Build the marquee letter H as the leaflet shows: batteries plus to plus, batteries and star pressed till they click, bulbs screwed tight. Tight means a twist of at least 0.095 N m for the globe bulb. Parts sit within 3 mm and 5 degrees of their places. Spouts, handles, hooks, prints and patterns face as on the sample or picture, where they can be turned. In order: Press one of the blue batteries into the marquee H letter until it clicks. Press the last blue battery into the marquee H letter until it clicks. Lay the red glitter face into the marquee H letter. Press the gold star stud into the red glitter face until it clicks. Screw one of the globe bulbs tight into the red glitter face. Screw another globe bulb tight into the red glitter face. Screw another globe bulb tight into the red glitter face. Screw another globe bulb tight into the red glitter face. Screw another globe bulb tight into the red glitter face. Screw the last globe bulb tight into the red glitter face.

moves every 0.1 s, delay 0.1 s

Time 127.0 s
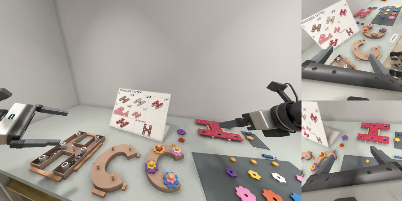C519 R573552335483562577598500522110e621567256 L417552324569547555537542417110e380575240 E492519

E365526
E360526
E369525
E392520
E426514
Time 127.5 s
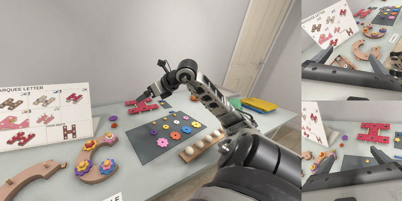C528 R479549357435562545557500582110e568564332 L373549243513547587583542465110e402572156 E449527

hold
hold
hold
hold
hold
hold
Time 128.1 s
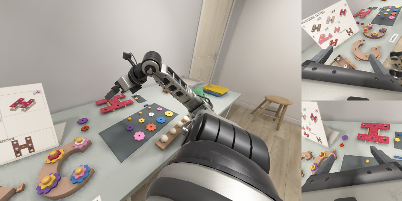C529 R461549353429562535545500590110e553563340 L372548225501547588588542477110e413571143 E441529

hold
R500500500487512507500
R500500500473523513500
R500500500467528516500
R500500500467529516500
R500500500468529516500
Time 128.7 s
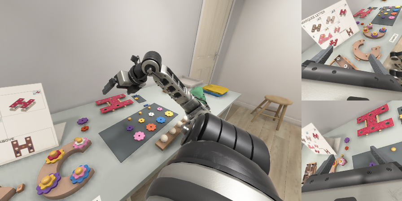C529 R461548353429562535568545557110e549567340 L372548225501547588588542477110e413571143 E441529

R500500500468529516500
R500500500467529516500
R500500500467529517500
R500500500468529517500e488510498
R500500501470527514500e497501501
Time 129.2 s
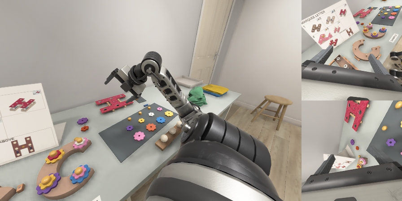C529 R461549353429561535562578490110e543572340 L372548225501547588588542477110e413571143 E441529

R504501508478518506500
R508503517488508498500e512484504
R514505528491504492500e518475506
R518507536490504488460e515471508
R520510539488505486460e515466508
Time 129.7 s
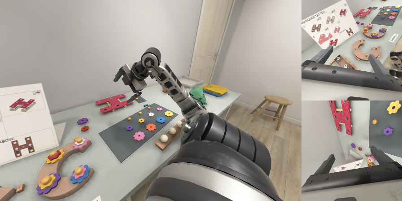C529 R466551364439574530555566450095e548564342 L372548225501547588588542477110e413571143 E441529

R520513540488505486460e518460506
R521516540489506486465e511464505
R521520540490506486500e499478505
R521526540490506486500e487493506
R521530539491506486500
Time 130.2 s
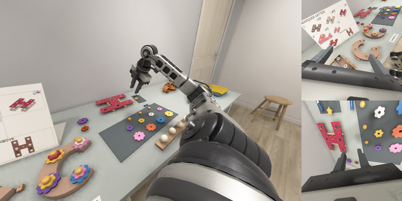C529 R477560385464591518563538432035e550549345 L372548225501547588588542477110e413571143 E441529

R519533537491506486500
R518535536492506486500e473502507
R517536534493506486500e473499506
R517535531494505487500
R513531525495504489500
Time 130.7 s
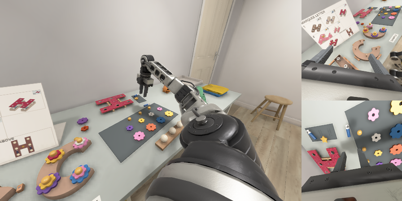C529 R486577402486599506562513423035e539550348 L372548225501547588588542477110e413571143 E441529

R509525520496503492500
R506517515498502494500
R504512510499502496500
R503508506499501497500
R502505504
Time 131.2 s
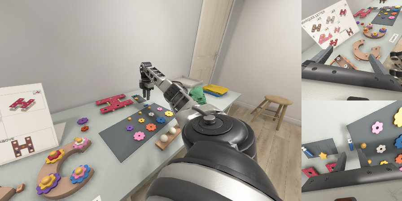C529 R491587411499600500559501419035e525549349 L372548225501547588588542477110e413571143 E441529

R501503503500501499500
hold
hold
hold
hold
R500506501502500501490
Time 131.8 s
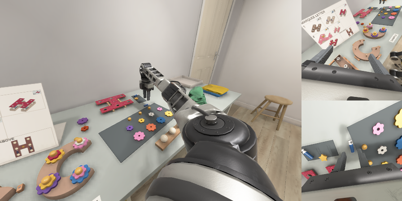C529 R491588412500600500558500419035e524549349 L372548225501547588588542477110e413571143 E441529

R500512501504500502500
R500520501506500504500
R500524501507499505500
R500523501505499504500
R499518501
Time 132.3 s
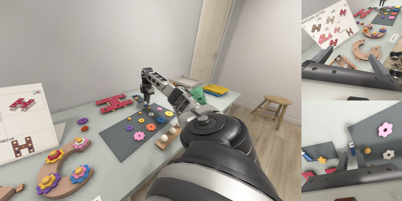C529 R491596412495600508558509419025e532554348 L372548225501547588588542477110e413571143 E441529

R499512500
R500507500
R500503500
R500503500
hold
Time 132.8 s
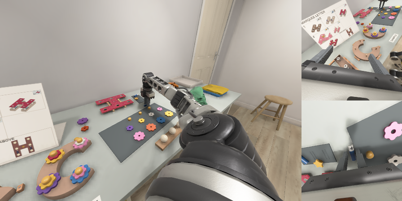C529 R491601413493599510558512420025e534556348 L372548225501547588588542477110e413571143 E441529

hold
R501501499
R501500499501500500475
hold
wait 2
R500499500
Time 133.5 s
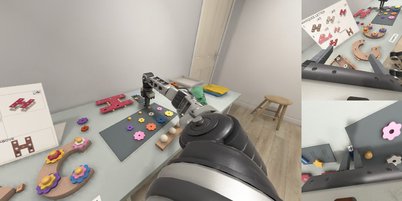C529 R491601412493599510558513420013e535556347 L372548225501547588588542477110e413571143 E441529

R500493500
R500484500
R500474500
R499467498
R493462488499498500500
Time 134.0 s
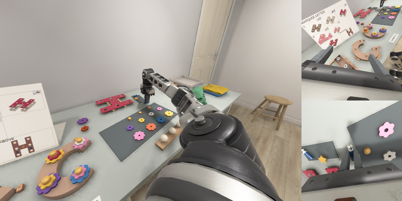C529 R491591412493599511558513420013e535553348 L372548225501547588588542477110e413571143 E441529

R486460478499496500500
R482461471500494500500
R480463468500494500500e502490501
R479468467500494500500e501487502
R480474469499494500500e501484502
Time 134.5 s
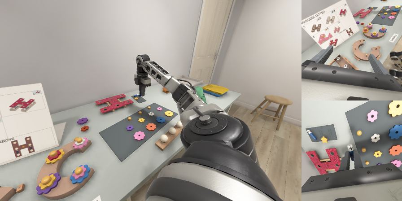C529 R482571397492599510566513426013e536548349 L372548225501547588588542477110e413571143 E441529

R486484478499495500500e501489501
R493493489e501495500
R498499496e501498500
hold
hold
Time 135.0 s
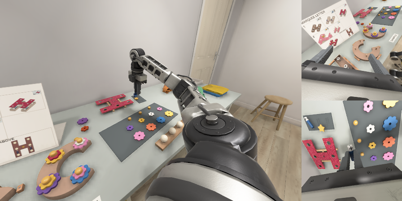C529 R478567391492599509569512429013e536544349 L372548225501547588588542477110e413571143 E441529

hold
B499500503
B498500511
B495500522
R499499500 L500500499 B492500534
B489500545
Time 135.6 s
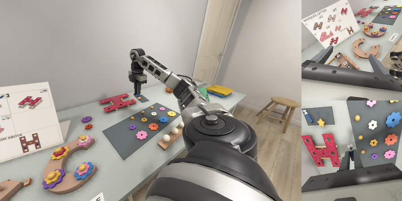C529 R478567391492599509569512429013e536544349 L372548225501547588588542477110e413571143 E441529

R499499499 B488499555
L500500499 B486499563
R499500500 L500500499 B484499569
B483499574
B482499578
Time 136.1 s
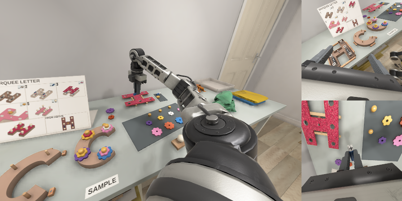C529 R478567391492599509569512429013e535544349 L372548224501547588588542477110e413571143 E441529

R499500500500499500500 L500500500 B482499580
B482498579
R500500500 B482498576
B483499572
B485499567
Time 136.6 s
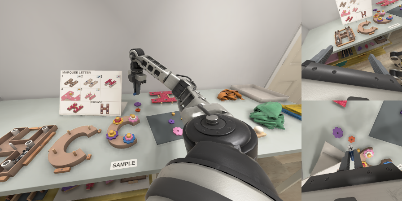C529 R477567391492599509570512429013e535544349 L372548224501547588588542477110e413571143 E441529

B487499559
B489499550
R501500500 L500500501 B491500540
R501500500 B493500529
L500500501 B496500517
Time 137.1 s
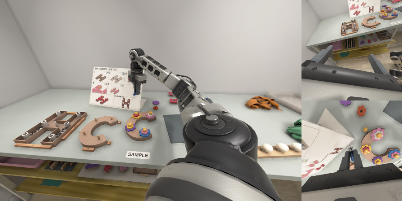C529 R478567391492599509570512429013e536545349 L372548224501547588588542477110e413571143 E441529

R502500501500501501500 L500500502 B500500508
B510500509
R500500501500500500500 B523501520
B537501534
R497501500 B548502545
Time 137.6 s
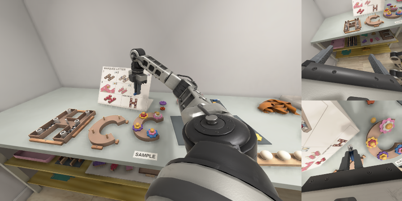C529 R478567391491599509569513429013e536544349 L372548225501547588588542477110e413571143 E441529

L499501499 B557502553
B561503557
R499500500 B562503558
B559503555
B552503549
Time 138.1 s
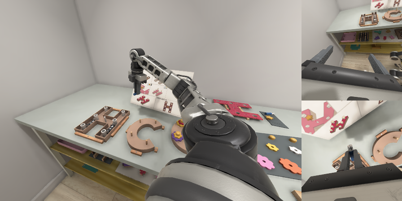C529 R478567391492599509569512429013e541544347 L372548224501547588588542477110e414571143 E441529

B542502540
R501499499 B530501529
L502499500 B517500516
R503500500 L502499501
R503499500
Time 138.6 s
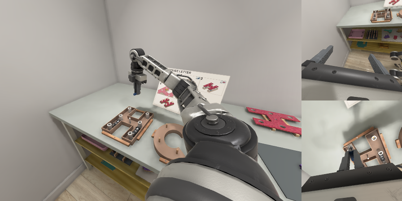C529 R478567391492599509569512429013e536544349 L372549225501547588588542476110e414571143 E441529

hold
hold
hold
hold
R490502490498497497500e492498501
R479505479496493493500e480495503
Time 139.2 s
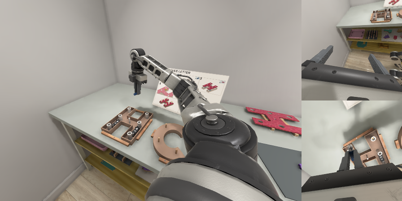C529 R478567391492599509569512429013e535544349 L372548225501547588588542477110e413571143 E441529

R471509470494491489500e471493503
R468513467493490488500e467492502
R467519466492489489500e469491500
R468523467492490490500e467491499
R471526470493491491500e468492498
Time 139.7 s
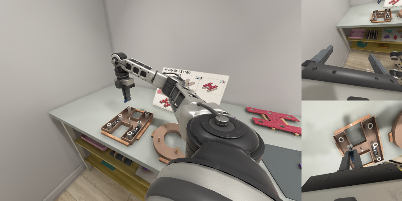C529 R462574374511599497581490443013e518540350 L372548225501547588588542477110e413571143 E441529

R474527473493492492500e470495496
R479524478494493494500e474496496
R484519484495495495500e479498495
R489514489497497497500e485499497
R492510492498498498500e490500497
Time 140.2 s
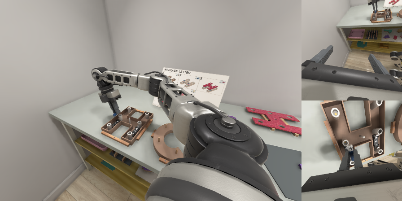C529 R451586363523597489585474455013e507538348 L372548225501547588588542477110e413571143 E441529

R495506495499498499500e494500498
R497504497499499499500
R499502499
R500501499
hold
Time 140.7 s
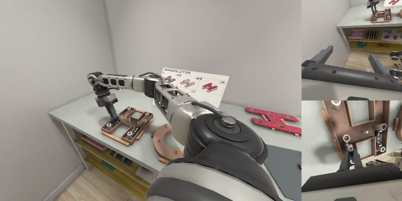C529 R448590360526596487586471457013e503538347 L372549225501547588588542477110e413571143 E441529

hold
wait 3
R499505500
R499510500
R500512500500499500500
R500510500
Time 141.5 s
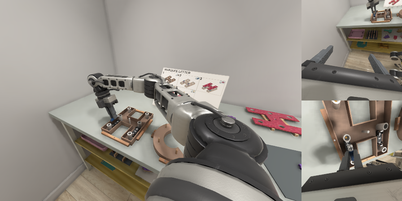C529 R448592360526596487586471457013e503540347 L372549225501547588588542477110e413571143 E441529

R500506500
R499503500
R499502500
R500503500
R500505500
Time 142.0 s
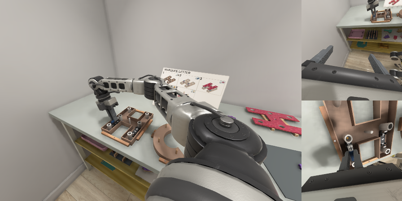C529 R448595360526596487586471458013e503541347 L372549225501547588588542477110e413571143 E441529

R500506500
R500504500
R500502500
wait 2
R500502500
R500504500
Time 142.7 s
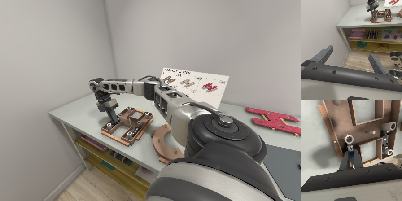C529 R448597360526596487586471458013e503542347 L372549225501547588588542477110e413571143 E441529

R500507500
R500511500
R501513500
R500514500
R500514500
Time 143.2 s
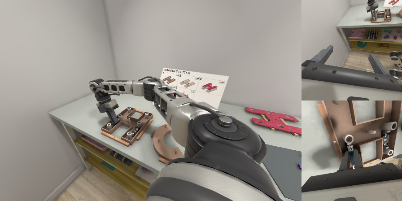C529 R448599361526596487586471458013e502542347 L372549225501547588588542477110e413571143 E441529

R500512500
hold
R500512500
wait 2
R500509500
R500506500
R500502500
R500498500
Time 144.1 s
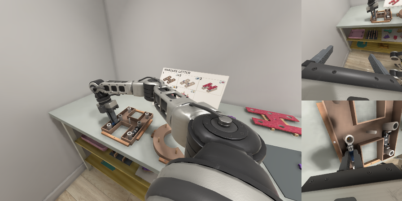C529 R448599360526596487586471458013e503542347 L372549225501547588588542477110e413571143 E441529

R500497500
hold
R499498500
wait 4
R500501500
R500503500500500500510
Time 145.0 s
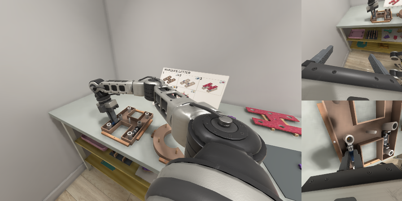C529 R448598360526596487586471458013e503542347 L372548225501547588588542477110e413571143 E441529

R500503500500501500509
R500501500
R500494500500500500500
R500486501
R503478501502500502500
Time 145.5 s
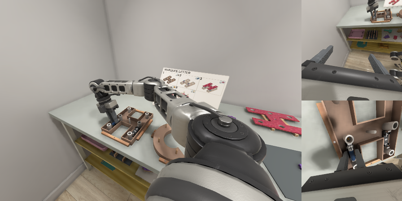C529 R448598360526596487586471458022e503542347 L372549225501547588588542477110e413571143 E441529

R506473503504501504500
R512475506508502507500
R516480508512503510513
R518483509513504512500
R518483510513504512500
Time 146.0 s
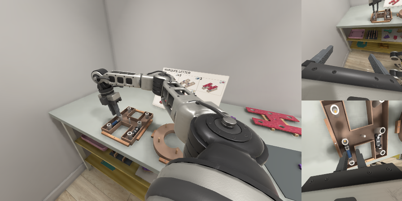C529 R453585363514599501587488452035e519537350 L372549225501547588588542477110e413571143 E441529

R519484510513504512500
R519486509513503513500
R518488509512503513500
R518489509512503513500
R517490508511503512500
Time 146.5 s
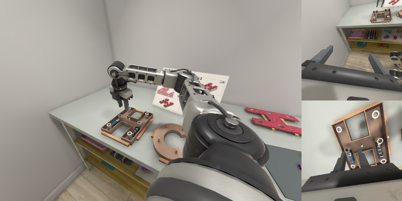C529 R462578367493597522583518447035e537536349 L372549225501547588588542477110e413571143 E441529

R515492507510503511500
R510495505506502507500
R505498503503501504500
hold
R500500500
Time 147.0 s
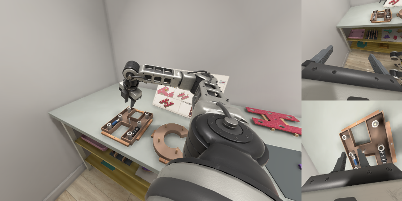C529 R469574371478591537576539448035e552537345 L372549225501547588588542477110e413571143 E441529

hold
hold
B495500503
B483500511
B467499522
B455499530
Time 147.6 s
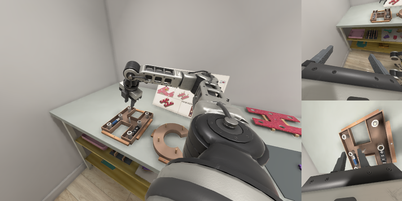C529 R469574371479591536576539448035e553536345 L372549225501547588588542476110e416571140 E441529

R501499499 L501499498 B451499533
B456499530
B468499522
B485500510
L499501503 B495500502
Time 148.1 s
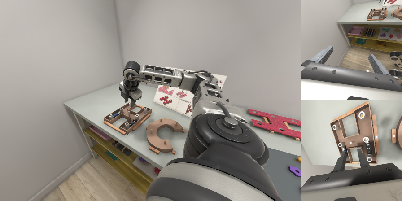C529 R469574371478591537576539448035e551537346 L372548224501547588587543477110e413571143 E441529

B494500499
B485500499
B476500500
B468500500
R501500500 B462500500
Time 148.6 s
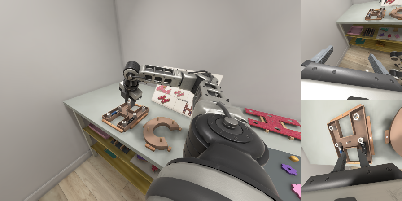C529 R469574371479591536576539448035e553537344 L372549225501547588588542477110e415571142 E441529

B456500500
B450500500
B445500500
B441500500
B437500500
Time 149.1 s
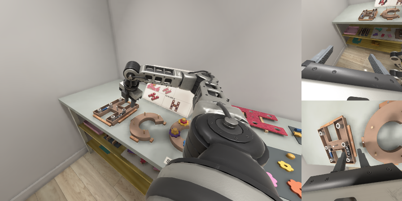C529 R469574371478591536576539448035e555537344 L372549225501547588588542477110e416571141 E441529

B433500500
B430500500
B428500500
B427500500
B427500500
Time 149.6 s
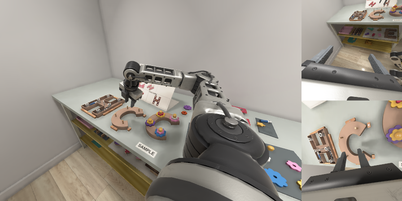C529 R469574371478591536576539448035e555537343 L372549225501547588588542477110e417571141 E441529

B427500500
B428500500
B429500500
B431500500
B434500500
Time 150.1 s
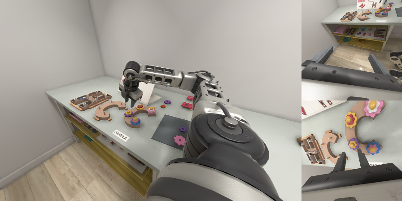C529 R469574371478591536576539448035e552537345 L372549225501547588588542477110e413571143 E441529

B438500500
B443500500
B448500500
B453500500
B459500500
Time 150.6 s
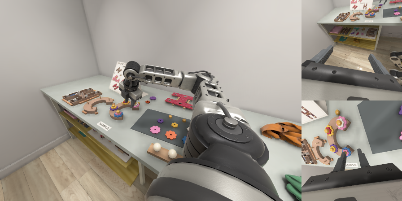C529 R469574371478591536576539448035e552537346 L372548225501547588588542477110e413571143 E441529

B465500500
B472500500
B479500500
B486500500
B493500499
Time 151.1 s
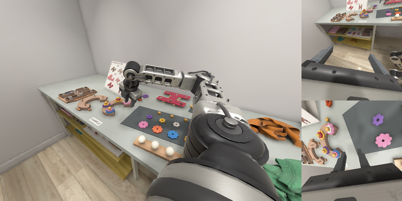C529 R469574371478591536576539448035e552537346 L372548225501547588588542477110e413571143 E441529

B501500495
B511500485
B521499472
R500501501 B531499458
B539498447
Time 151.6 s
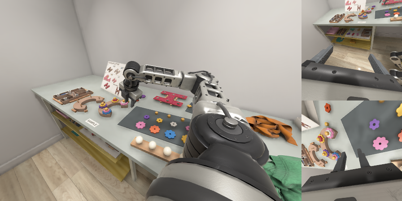C529 R469574371478591537576539448035e552537346 L372549225501547588588542477110e410571146 E441529

L499501502 B545498437
R501501501 B549497430
B553496426
B555496424
B554496425
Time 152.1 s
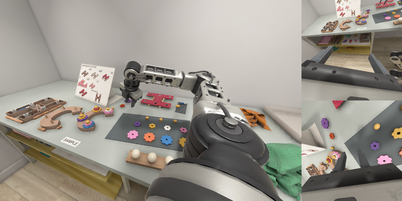C529 R469574371478591537576539448035e553537346 L372549225501547588588542477110e408571148 E441529

B551496428
L501499500 B547497435
L501499500 B541498443
R500499499 B533499453
R500499499 B524499465
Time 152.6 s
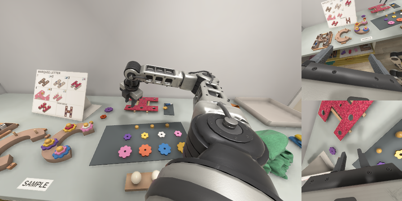C529 R470574371478591536576539448035e553537345 L372549225501547588588542476110e411571145 E441529

L501499498 B515499479
R499499499 B506500492
L500500498
hold
hold
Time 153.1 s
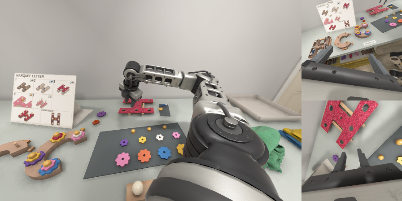C529 R469574371478591536576539448035e552537346 L372549225501547588588542477110e413571143 E441529

R499501501
hold
hold
R502500501
R509500506498503500500
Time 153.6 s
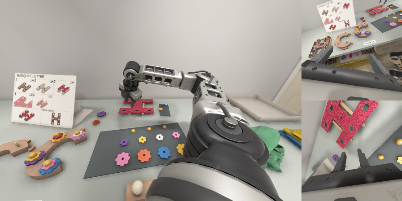C529 R469574371478591536576539448035e552537345 L372549225501547588588542477110e413571143 E441529

R519499513495507500500
R531499522492510500500
R540500528490513500500
R544503531489515500500
R544506531489515499500
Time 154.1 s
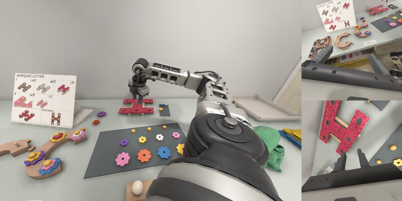C529 R481574379483594529568533434035e558537343 L372549225501547588588542477110e413571143 E441529

R543509531490515499500
R543513530491516498500
R543517529491515498500
R541519528491515497500
R540521528492514497500
